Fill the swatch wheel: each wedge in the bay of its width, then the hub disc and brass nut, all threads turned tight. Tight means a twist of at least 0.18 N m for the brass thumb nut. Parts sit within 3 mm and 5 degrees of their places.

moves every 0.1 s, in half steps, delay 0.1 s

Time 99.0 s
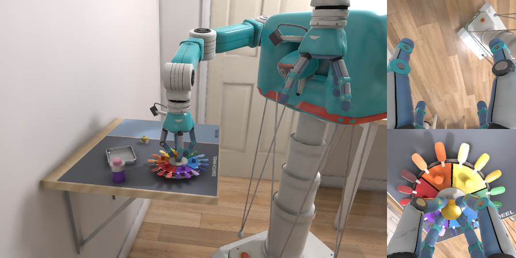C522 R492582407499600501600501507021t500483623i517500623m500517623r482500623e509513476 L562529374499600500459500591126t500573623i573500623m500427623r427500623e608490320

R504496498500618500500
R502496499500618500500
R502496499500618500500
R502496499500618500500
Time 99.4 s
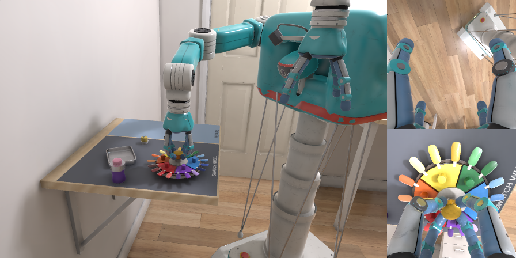C522 R492582407499600501569501427021t500483623i517500623m500517623r482500623e509513476 L562529374499600500459500591126t500573623i573500623m500427623r427500623e608490320

R502496499500610500500
R502496499498568501500
R502496499498524501500
R502496499500504500500
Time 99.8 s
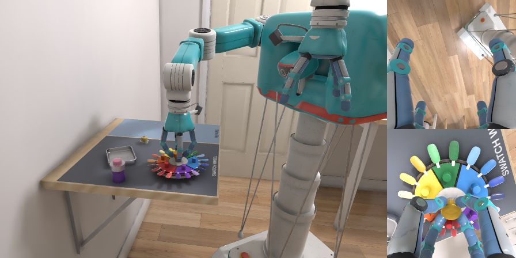C522 R492582407499600500512500401021t500483623i517500623m500517623r482500623e509513476 L562529374499600500459500591126t500573623i573500623m500427623r427500623e608490320

hold
hold
R502496499500496500500t500512494i484500492m500483491r517500492
Rt500504499i494500498m500494498r506500498
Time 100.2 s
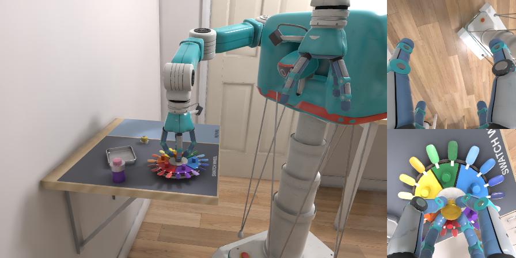C522 R492582407499600501512501401021t500483623i517500623m500517623r482500623e509513476 L562529374499600500459500591126t500573623i573500623m500427623r427500623e608490320

R500496500500494500500t500499500i501500500m500501500r499500500
R500496500500486500500t500498500i502500500m500502500r498500500
R500496500498448501500t500497499i503500499m500503499r497500499
R501498502500406500500t500496499i504500499m500504499r496500499
